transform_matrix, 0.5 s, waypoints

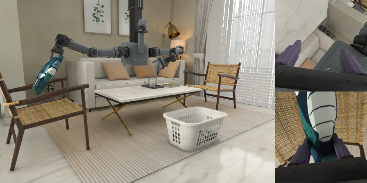R 133 -975 769, -3 -35 -94, 4 93 -35, 52. L 326 34 708, -73 -52 -44, -14 -52 85, 94. Base. Camera 1942 -1420 815, -79 59 -18, 60 80 1
right matrix: -0.999 0.039 -0.034 0.133 0.049 0.935 -0.353 -0.975 0.018 -0.354 -0.935 0.769; gripper: 0.052
left matrix: 0.664 -0.140 -0.734 0.326 -0.682 -0.516 -0.518 0.034 -0.306 0.845 -0.438 0.708; gripper: 0.094
base: 0.000 0.000 0.000

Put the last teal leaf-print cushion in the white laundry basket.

right matrix: -0.999 0.039 -0.033 0.133 0.048 0.930 -0.363 -0.976 0.016 -0.364 -0.931 0.771; gripper: 0.044
left matrix: 0.665 -0.144 -0.733 0.326 -0.682 -0.517 -0.517 0.033 -0.305 0.844 -0.442 0.708
base: 0.011 0.019 -0.019
